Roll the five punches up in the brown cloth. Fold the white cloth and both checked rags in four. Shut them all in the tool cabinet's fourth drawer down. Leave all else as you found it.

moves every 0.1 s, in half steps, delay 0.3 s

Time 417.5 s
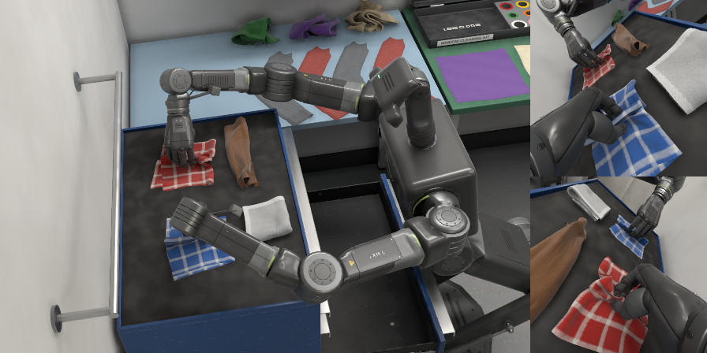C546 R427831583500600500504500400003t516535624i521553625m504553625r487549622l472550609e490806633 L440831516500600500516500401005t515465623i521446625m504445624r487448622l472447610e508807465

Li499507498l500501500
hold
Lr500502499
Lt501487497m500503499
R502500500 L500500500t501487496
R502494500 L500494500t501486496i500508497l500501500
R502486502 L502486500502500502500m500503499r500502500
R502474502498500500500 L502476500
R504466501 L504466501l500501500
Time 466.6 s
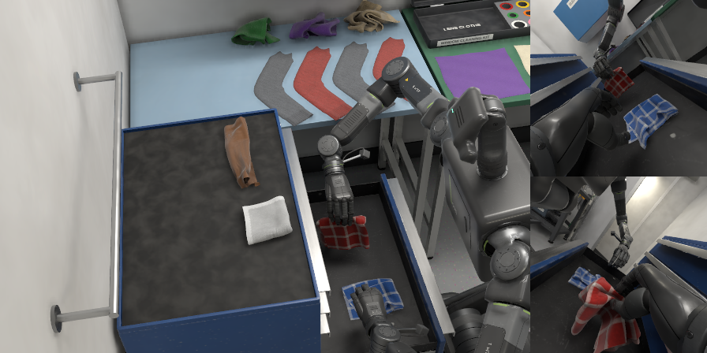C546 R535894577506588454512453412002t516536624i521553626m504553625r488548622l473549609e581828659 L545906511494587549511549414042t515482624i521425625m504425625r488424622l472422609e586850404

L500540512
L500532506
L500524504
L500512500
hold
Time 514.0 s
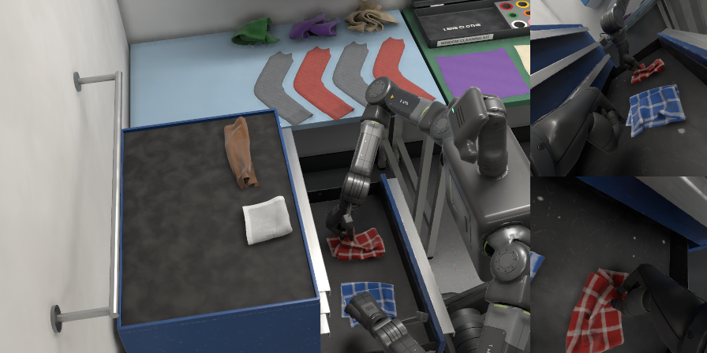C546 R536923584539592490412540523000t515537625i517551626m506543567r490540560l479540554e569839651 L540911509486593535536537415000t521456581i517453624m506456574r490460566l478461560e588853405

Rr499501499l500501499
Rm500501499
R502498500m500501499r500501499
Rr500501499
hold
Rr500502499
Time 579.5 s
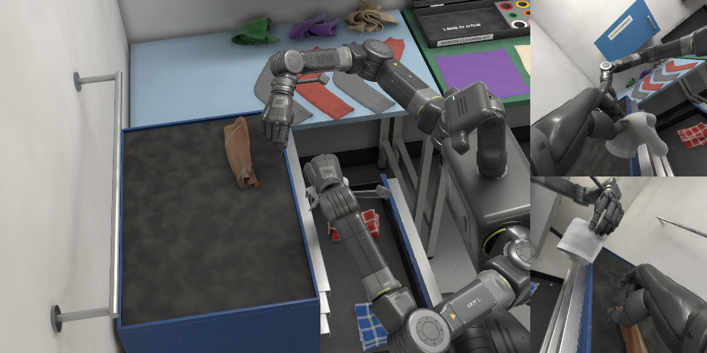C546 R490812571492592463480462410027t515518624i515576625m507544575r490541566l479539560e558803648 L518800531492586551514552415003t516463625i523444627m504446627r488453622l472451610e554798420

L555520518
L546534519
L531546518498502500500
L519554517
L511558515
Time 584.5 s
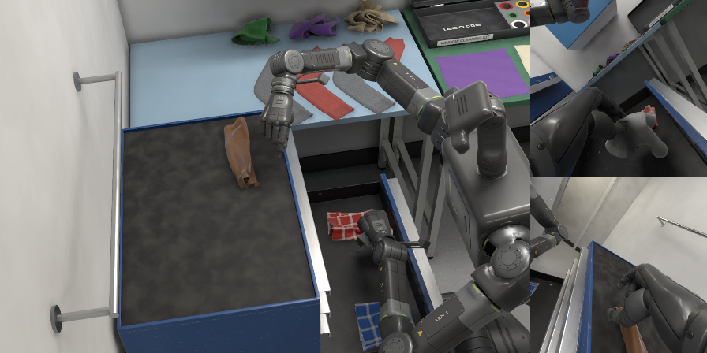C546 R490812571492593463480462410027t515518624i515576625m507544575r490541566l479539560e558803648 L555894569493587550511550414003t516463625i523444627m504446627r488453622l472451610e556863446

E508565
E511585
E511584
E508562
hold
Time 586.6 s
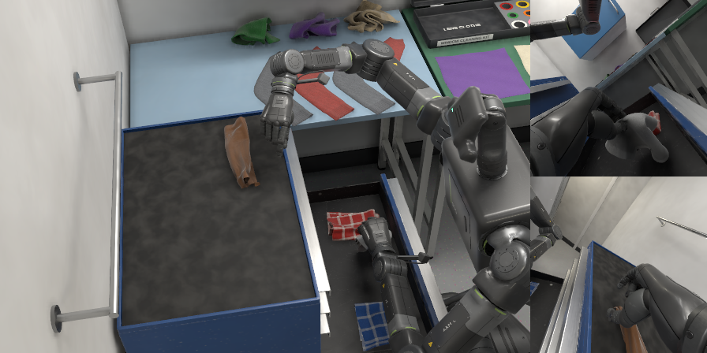C546 R490812571492592463480462410027t515518624i515576625m507544575r490541566l479539560e558803648 L554897569492576565510565425003t516463625i523444627m504446627r488453622l472451610e565870442

L504518490508500502500
L504516488
L504514486504500500500
L504510482
L504508480
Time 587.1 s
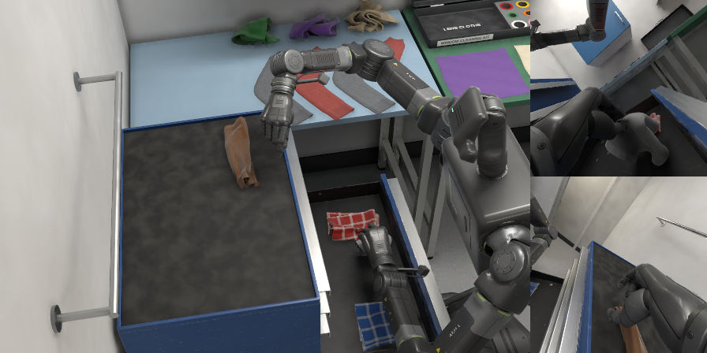C546 R490812571492592463480462410027t515518624i515576625m507544575r490541566l479539560e558803648 L555902567491568573509573433003t516463625i523444627m504445627r488453622l472451610e571874440

L504504480
L506504480498500500500
L504504478
L504502478
L504502480
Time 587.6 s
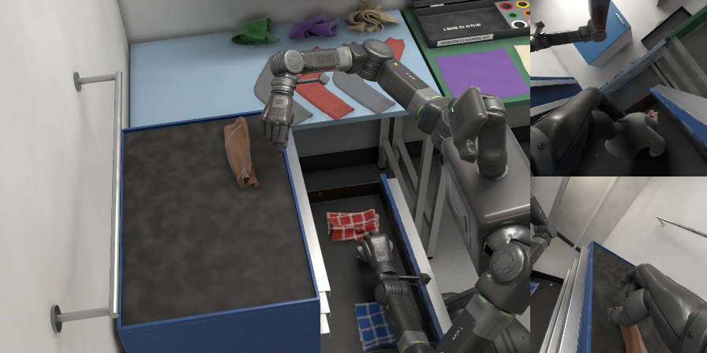C546 R490812571492593463480462410027t515518624i515576625m507544575r490541566l479539560e558803648 L555904563491567574509574433003t516463625i523444627m504445627r488453622l472451610e573874437

L504502484
L504502488500500500500
L504500492
L504500494
hold
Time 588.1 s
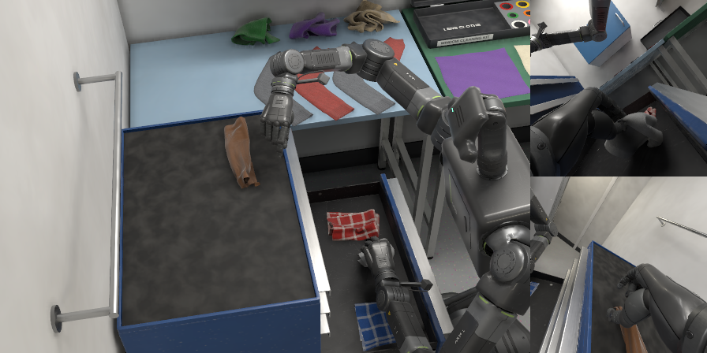C546 R490812571492593463480462410027t515518624i515576625m507544575r490541566l479539560e558803648 L556906559491568573509573433003t516463625i523444627m504445627r488453622l472451610e574873433

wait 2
L500500496498500500500
L500504492496500500500
L502508488494500500500
L504510484492500500500
L504512484492500500500
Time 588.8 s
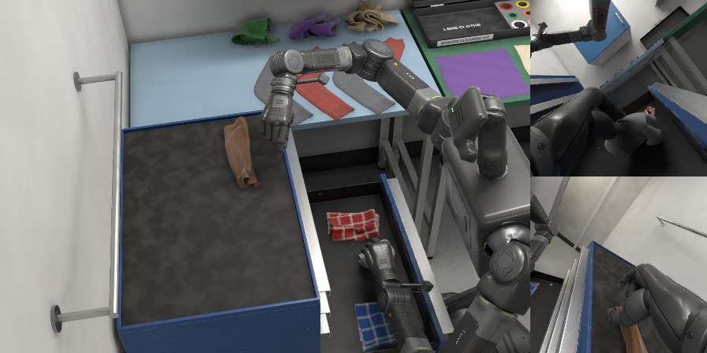C546 R490812571492593463480462410027t515518624i515576625m507544575r490541566l479539560e558803648 L556906558491568573509573433003t516463625i523444627m504445627r488453622l472451610e575873432

L502512484492500500500
L504512484492500498500
L504512482490500498500
L504514482490500498500
L502514484490500500500
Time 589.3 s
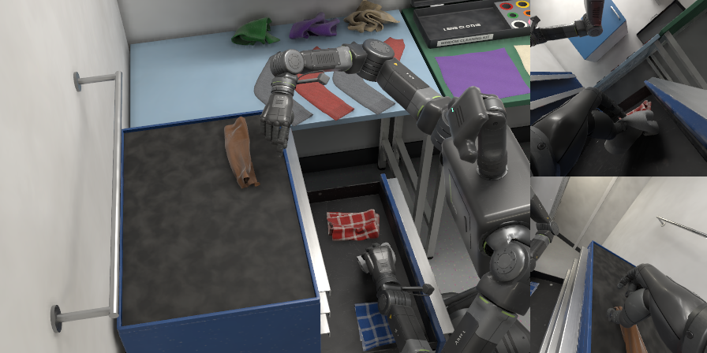C546 R490812571492593463480462410027t515518624i515576625m507544575r490541566l479539560e558803648 L556909555491573568510569428003t516463625i523444627m504446627r488453622l472451610e574871430

L502514484490500500500
L502514484490500500500
L504514486488500498500
L504516486488500498500
L504516488486500498500
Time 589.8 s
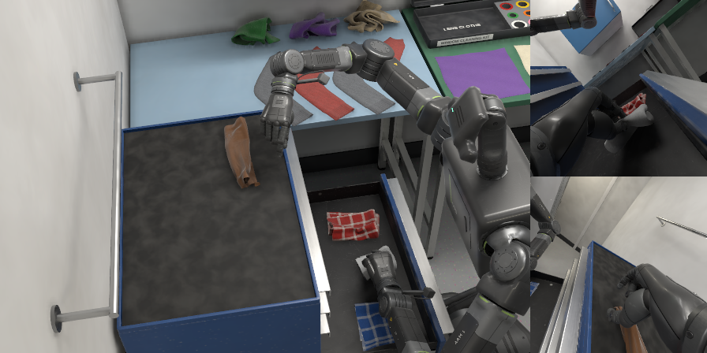C546 R490812571492593463480462410027t515518624i515576625m507544575r490541566l479539560e558803648 L556913551492578562510563423003t516463625i523444627m504446627r488453622l472451610e573868428

L502516488486500498500
L502514488486500498500
L504516488486500498500
L504516490484500498500
L504516490484502498500
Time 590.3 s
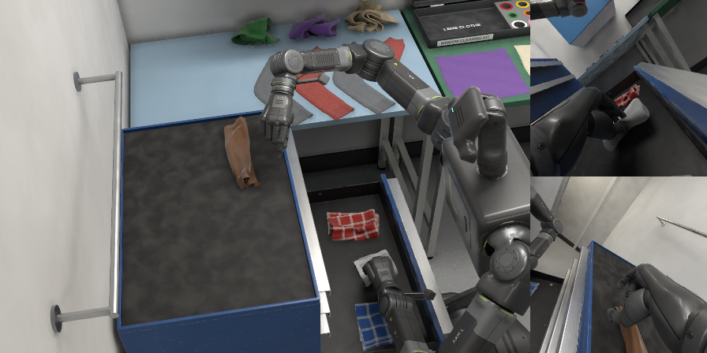C546 R490812571492593463480462410027t515518624i515576625m507544575r490541566l479539560e558803648 L557918547493584553511554416003t516463625i523445627m504446627r488453622l472451610e571866428

L502514490484500498500
L502512492486500498500
L502508494490500498500
L502506496494500500500
L502504496496500500500
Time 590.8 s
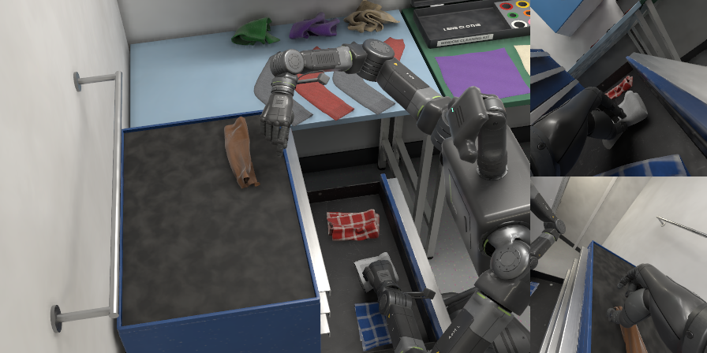C546 R490812571492593463480462410027t515518624i515576625m507544575r490541566l479539560e558803648 L557922544494591542512542410003t516464626i523445627m504446626r488453622l472451610e567863429

L502500498
hold
hold
L502498498498500500500
L502496498496500500500t500487495i498507497m500501498r499494501l499494501
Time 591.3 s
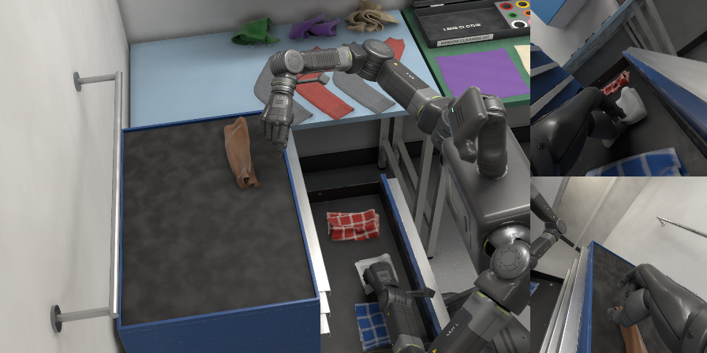C546 R490812571492593463480462410027t515518624i515576625m507544575r490541566l479539560e558803648 L557924543495593537512537408003t516464626i523445627m504446626r488453622l472451610e565862430

L502494498494500500500t500502498i499494499m500490499r499487501l498485501e482486506
L502494498492500498500t499512499i499485500m500484500r499478500l499478500e480484506
L502492498492500498500t500515499i499484498m501485499r500483499l501485499e480484506
L502494496492500498500m500491500r501489499l501493499
L502492496492500500500t500505500i500496499l501495499
L502492496492500500500t500501500
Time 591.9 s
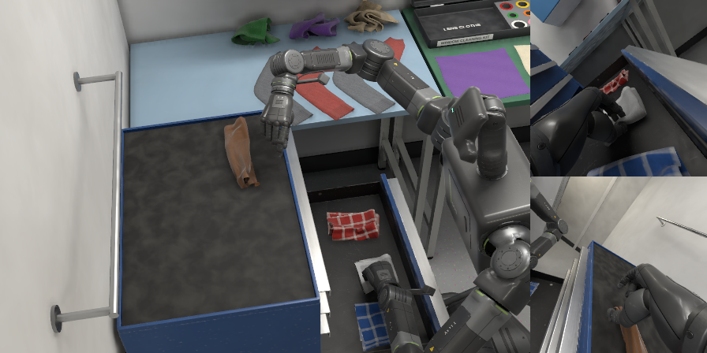C546 R490812571492593463480462410027t515518624i515576625m507544575r490541566l479539560e558803648 L557923543495594533512534407014t515467624i522438626m504437626r487440623l471437611e563860431

L502494498492500498500r500499500
L502494498494500498500t500499500i500501500
L500496498494500500500
L502496498
L502498498498500500500
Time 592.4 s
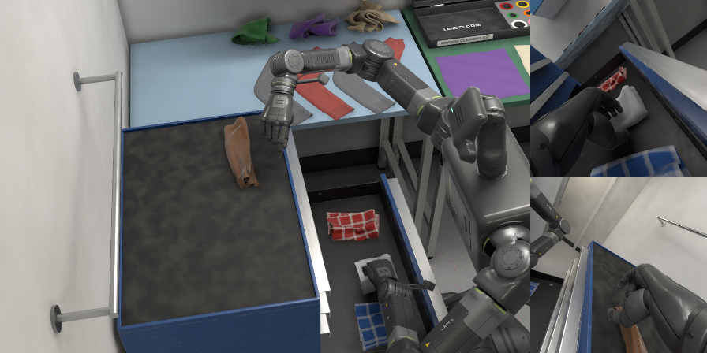C546 R490812571492593463480462410027t515518624i515576625m507544575r490541566l479539560e558803648 L558922542496596527513527405035t515478624i521428625m504428626r488429622l472426609e559857432

L502498498
hold
hold
L500488498
L500476496498498500500
L500460494496496500500
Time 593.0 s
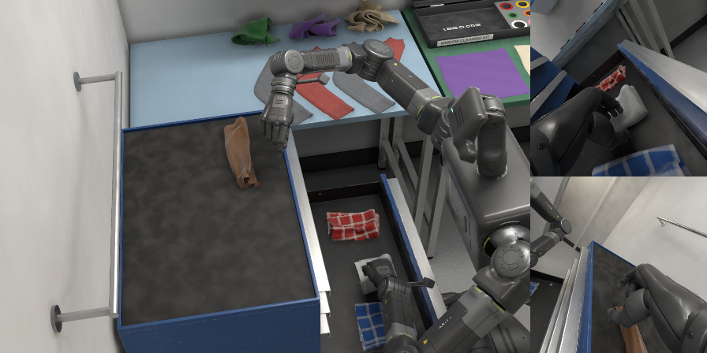C546 R490812571492593463480462410027t515518624i515576625m507544575r490541566l479539560e558803648 L558922542497597524513524404034t515478624i521429625m504428626r488428622l472426609e558856433

L500450492496496498500
L496446488496496498500
L490446484496494500500
L484452480498494500500
L479454476498492500500
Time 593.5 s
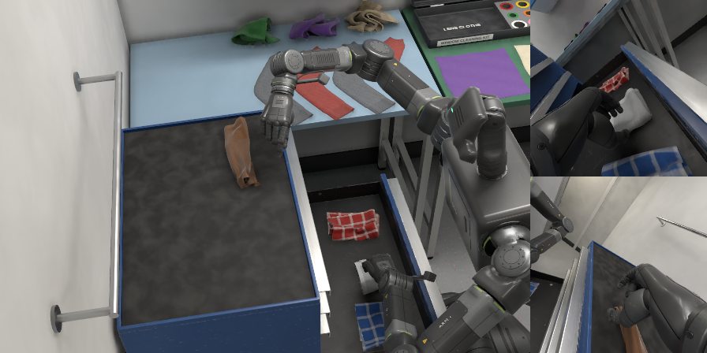C546 R490812571492592463480462410027t515518624i515576625m507544575r490541566l479539560e558803648 L557915541497598522515522404034t515478624i521429625m504428626r488428622l472426609e556853431

L475456477498492500500
L477456476498492500500e492454482
L477456476498494498500e492450482
L477456474498494498500e494452480
L475456475498492500500e498456480
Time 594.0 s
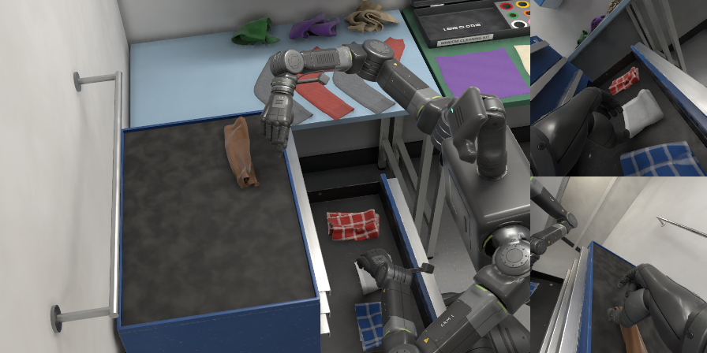C546 R490812571492592463480462410027t515518624i515576625m507544575r490541566l479539560e558803648 L553904536496598519520520404034t515478624i521429625m504428626r488428622l472426609e555844427

L477458476498492500500
L480460478498494500500
L484466480498494500500
L488474486
L492480490500496500500
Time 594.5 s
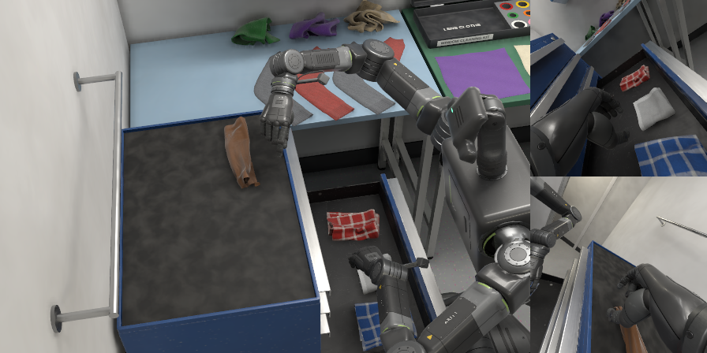C546 R490812571492592463480462410027t515518624i515576625m507544575r490541566l479539560e558803648 L547893530495598517527518405034t515478624i521429625m504428626r488428622l472426609e554833422

L496490494
L498494496
hold
hold
hold
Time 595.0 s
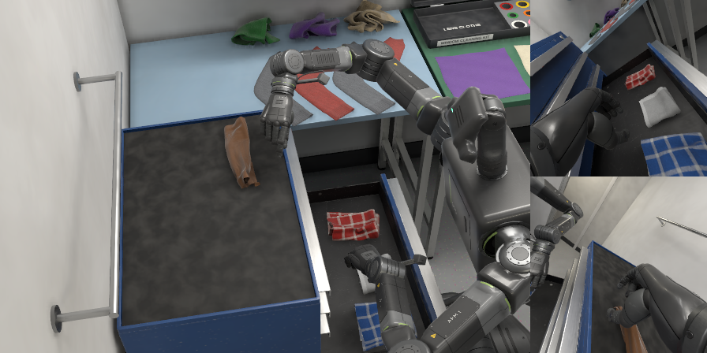C546 R490812571492593463480462410027t515518624i515576625m507544575r490541566l479539560e558803648 L544889527495598517530517406034t515478624i521429625m504428626r488428622l472426609e554828420

Rt500499500i500501500
Rt500493501i501509501m499501511r500500503
Rt500483501i503519501m498509531r499499523l501497513
Rt500475500i505521500m498538546r496527551l499509538
Rt500478498i505518498m498559536r496555550l494542546
Ri503511497m500551516r499559527l491562527
Rm500524501r501538504l495549504
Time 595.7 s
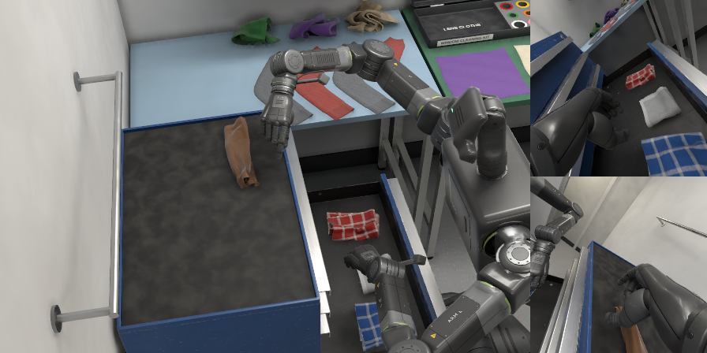C546 R490812571492593463480462410049t515506625i517591627m505548599r490538583l480536569e558803648 L544889527495598517530517406034t515478624i521429625m504428626r488428622l472426609e554828420

Rm500509499r501518498l499524494
Ri500503499m500503500l501509496
R502496498500502500500t500505501i500497500m500494500r500495499l501491504 L502488498t500506500i500494500m500494500r500494500l500494500
R500496500502506500500t500510501i500491500m500488500r500489500 L498472500t500512500i500488500m500489500r500488500l501492500
R498496502504510498500t500514501i500491500m500488500r500489500l500496502 L494446500t500514500i500486500m500486499r500486500l501487500
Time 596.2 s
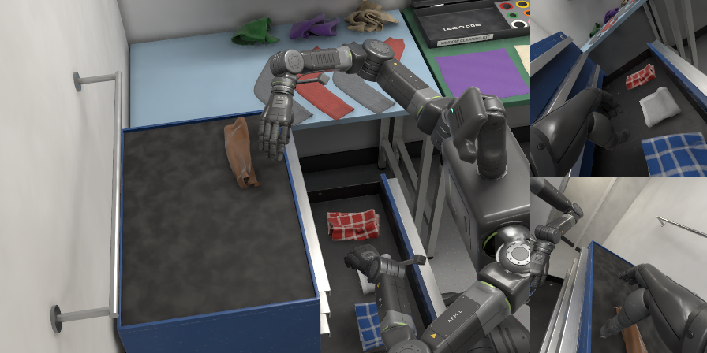C546 R490812571492593463480462410096t515488623i521602625m504604625r488603622l472598605e558803648 L544889527495598517530517406034t515478624i521429625m504428626r488428622l472426609e554828420

R498494504504514498500t500513500i500494499m500488500r500489500l500498501 L492424502500498500500t500510500m500491500
R496492504506516498500t500505500i500494499m500495500r500496500l500498501 L492406502
R496492506506518498500t500504500i500497500m500496500r500496500 L490402504500498500500l500499500e494420504
R496494504506518498500i500497500m500498500r500498500 L490402504500498500500e498416504
R494494506506518498500t500505500i501500500 L490402504500496500500e502420504
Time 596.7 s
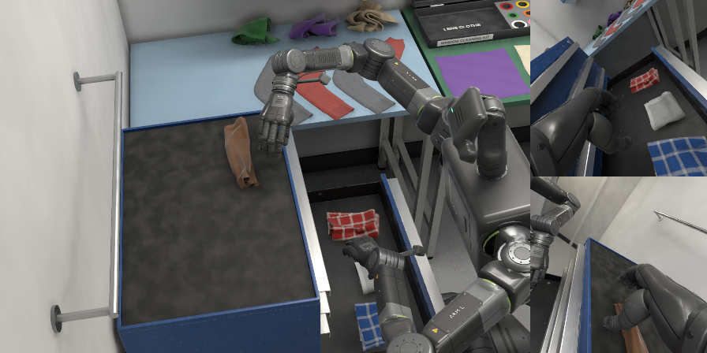C546 R489811572490593465473464411071t515504624i521591626m504589625r488590622l472592608e559802649 L542878528495598517530517406063t515492624i521414625m504414625r487413622l473412609e553821419

R494492504506518498500t500501500i500499500 L490402502500496500500e508426502
R494492504506518498500t500503500i500499500m500499500 L488402502500496500500e510432504
R496492504506518498500t500499500 L486402502500494500500e512436506
R496494506508518496500 L486402504500492500500e512440506
R496492506506518496500 L486402504502492500500
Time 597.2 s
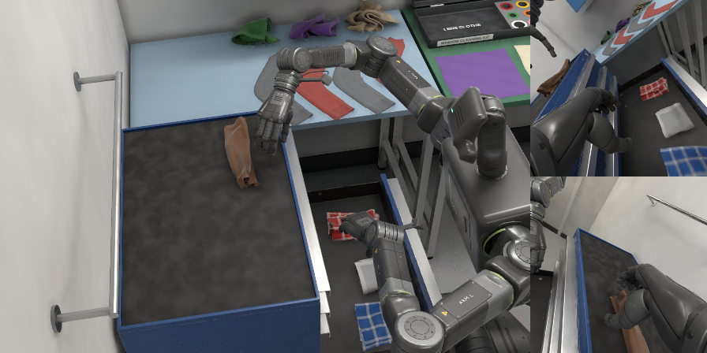C546 R487810574488595472459469414065t515508624i521588626m504587625r488588622l473589609e560801649 L539855529494599516533517407065t515493624i521414625m504414626r487413622l473411609e553802420

R494496504506518496500 L486404504500490500500
R492494504506518498500 L482404502500488500500
R494494504506518498500 L480406502500486500500
R494494506506518498500 L470412503500482500500e510454516
R494492506506518496500 L456420505500474500500e507452526
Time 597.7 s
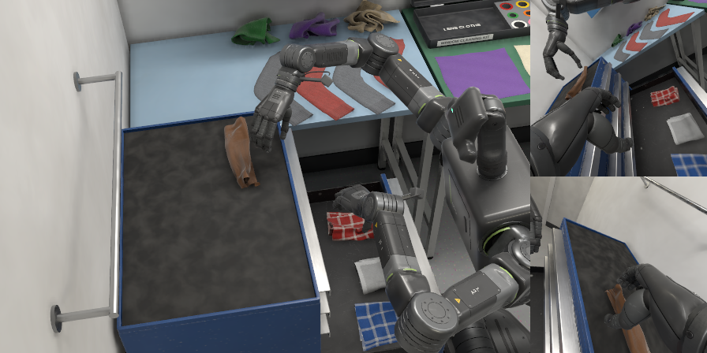C546 R486810576487597478447475419064t515507624i521587626m504586625r488588622l473589609e561798649 L536834530493599516538517409065t515493624i521414625m504414626r487413622l473411609e556788421

R492494506506518496500 L444434505500468500500e505452532
R492494508504520496500 L436452505498464500500e501456536
R492496508504520496500 L434468503498464498500
R492494506504518496500 L434476503498464498500
R490494506506518496500 L436480501498464498500
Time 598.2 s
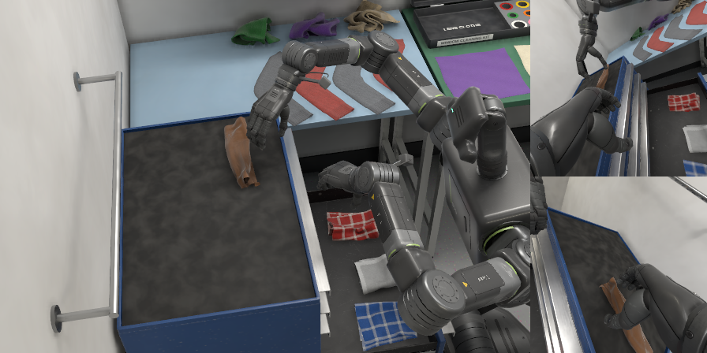C546 R483809578487598485433481428065t515507624i521587626m504586625r488588622l473589609e560796648 L525813531491599514556516419065t515493624i521414625m504414626r487413622l473411609e558777426

R490494506506518496500 L436484499498464500500
R492494506504518496500 L438486499498464498500
R492496506504518496500 L440490499498464498500e493478546
R490496508504518496500 L440492497498464498500e493478548
R490496508504518496500 L442496497498464496500
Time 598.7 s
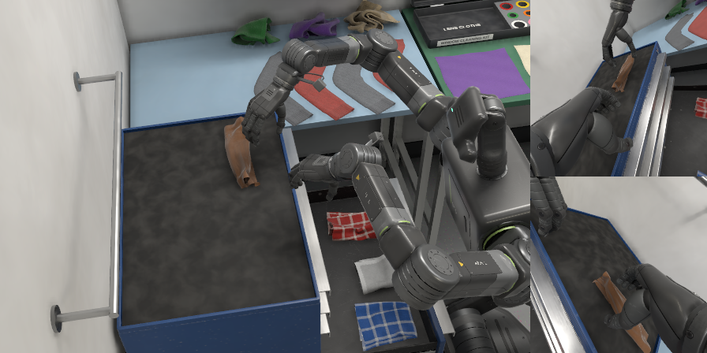C546 R481808581489599491422486439065t515507624i521587626m504586625r488588622l473589609e559793647 L509808532490599509578514439065t515493624i521414625m504414626r487413622l473411609e557770436

R490494508504518496500 L442496495498464496500
R490496508504518494500 L444500495498466496500
R490496506504518494500 L446500495498468496500
R492496504504516496500e496482490 L452502495498470496500
R494496504504512498500e500486494 L464500495498476496500
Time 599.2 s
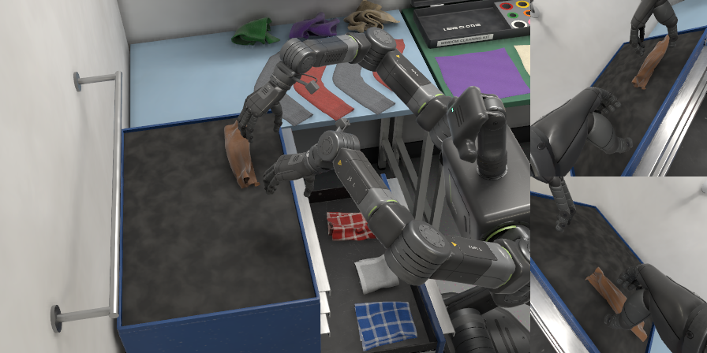C546 R478808583492600495413491451065t515507624i521587626m504586625r488588622l473589609e558791645 L494807531492600504593509466065t515493624i521414625m504414626r487413622l473411609e554766447

R498494504502508498500 L474500497498482498500
R500496500502506498500 L484498496498488498500
L494498498500494500500
hold
hold
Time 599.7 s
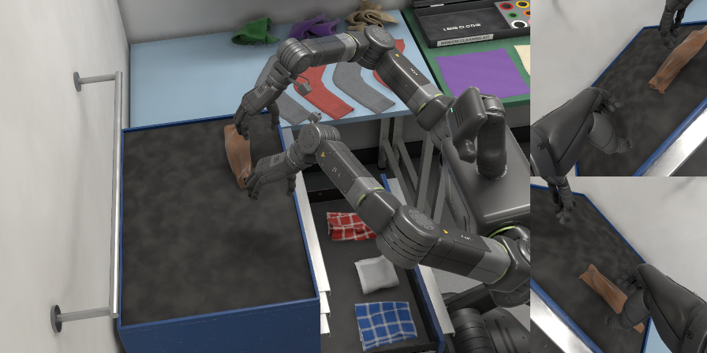C546 R476808585495600498408495461065t515507624i521587626m504586625r488588622l473589609e556788643 L484808531495600501599505485065t515493624i521414625m504414626r487413622l473411609e551766457

hold
hold
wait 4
B501497500
R502496498 B503487500
B505472501
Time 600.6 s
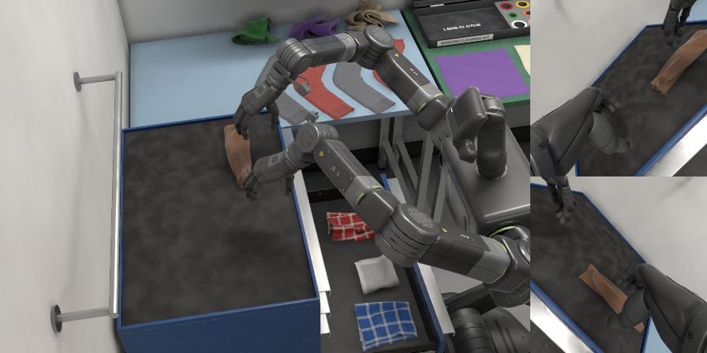C546 R476808585495600498408495462065t515507624i521587626m504586625r488588622l473589609e556788643 L483808531495600501599505487065t515493624i521414625m504414626r487413622l473411609e551766458

B507459501
R500502512498500500500 B509451501
B510449501
B509452501
B507461501
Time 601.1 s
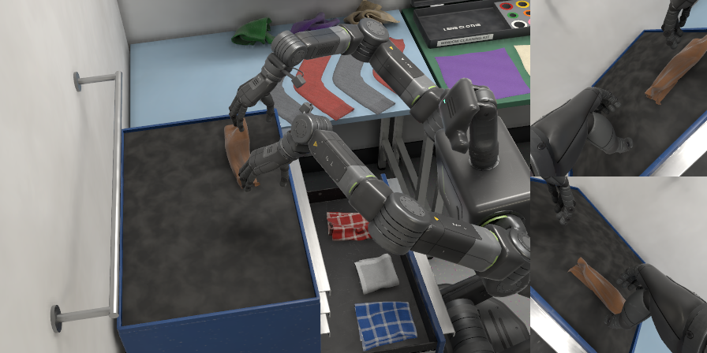C546 R472807596495600499408495462065t515507624i521587626m504586625r488588622l473589609e553788652 L479808542495600501599505487065t515493624i521414625m504414626r487413622l473411609e548767468

B505474501
B502488501
hold
hold
R502498500
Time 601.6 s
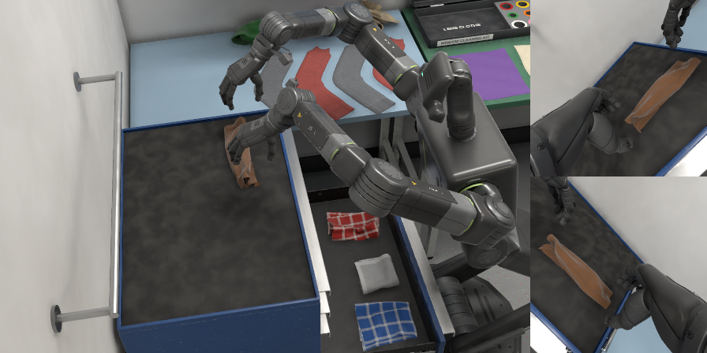C546 R465808616495600498408495461065t515507624i521587626m504586625r488588622l473589609e545787673 L473808562495600500599505488065t515493624i521414625m504414626r487413622l473411609e542766488

hold
hold
hold
hold
hold
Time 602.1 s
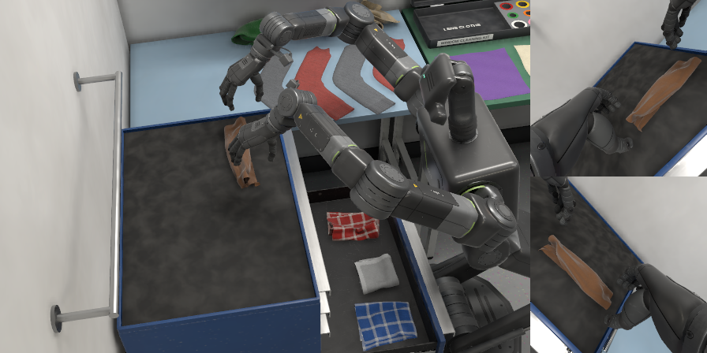C546 R465807615495600498408495461065t515507624i521587626m504586625r488588622l473589609e545788674 L473808561495600501599505488065t515493624i521414625m504414626r487413622l473411609e541766489

R502498498 E496493
R502498500 L502498500 E486471
E472441
E460417
E458413
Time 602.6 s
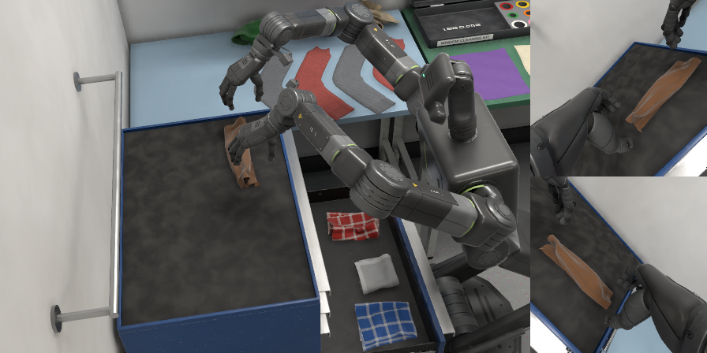C546 R465807615495600498408495461065t515507624i521587626m504586625r488588622l473589609e545788674 L473808561495600501599505488065t515493624i521414625m504414626r487413622l473411609e541766489

E468433
hold
hold
hold
hold
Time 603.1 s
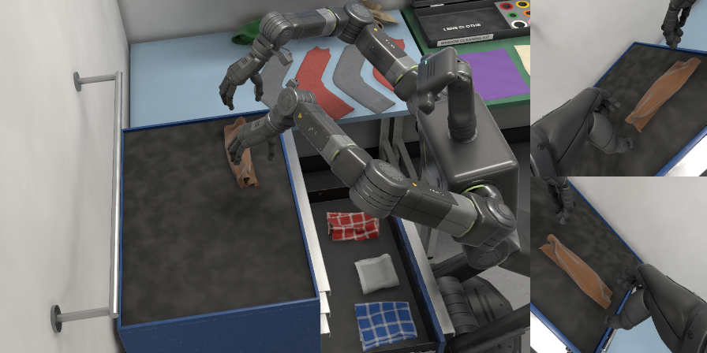C546 R465807616495600498408495461065t515507624i521587626m504586625r488588622l473589609e545788674 L473808562495600501599505488065t515493624i521414625m504414626r487413622l473411609e541766490

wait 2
R502498498t500499500m500501500l500501500
R497504497t500493500i500506500m500507500r500506500l500505498 L498504500t500505500i500495500m500495500r500495500l500496499
R493510495500500498500 L493510504500500498500
R484518493502500498500 L485520507499500496500
R480524492501500496500 L482524510499500496500t500501500
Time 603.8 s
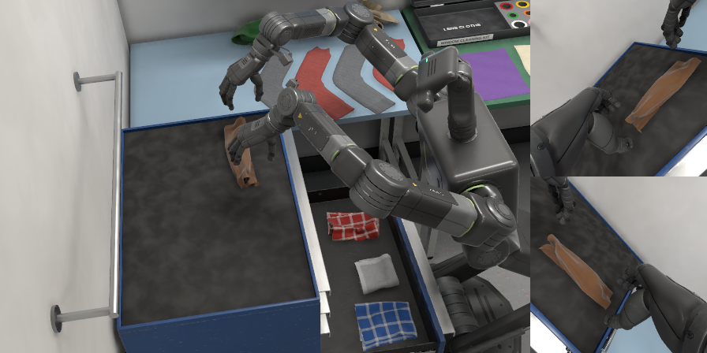C546 R465807616495600498408495461065t515507624i521587626m504587625r488588622l473589609e545788674 L473808562495600501599505488065t515493624i521414625m504414626r487413622l473411609e541766490

R475528491503502495500l499503499 L480528511499500496500
R477528489 L480528511499500496500
R479528490502500498500 L481530508499500496500
R484532491502500498500 L485530505
R489534494 L491534504500500498500
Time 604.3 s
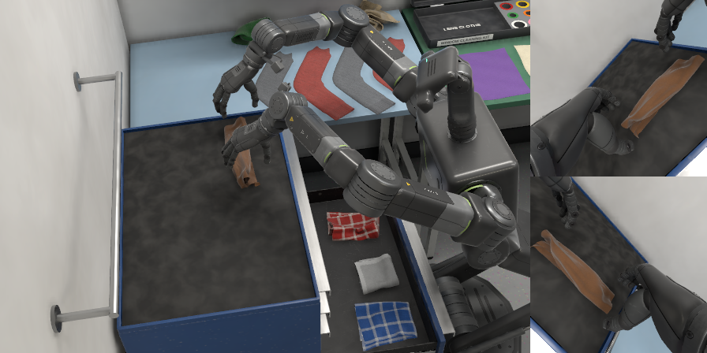C546 R460813614498600499408498462078t515500624i521593626m504593625r488594622l473593608e542788672 L469813564498600500599502487074t515498624i521409625m504409626r487408622l473407608e538770493

R495536495 L496536501
R500532498 L500534500
R502528498 L502526500e496508501
R504520499 L502520498e500502500
R503514497 L502514498e498506500
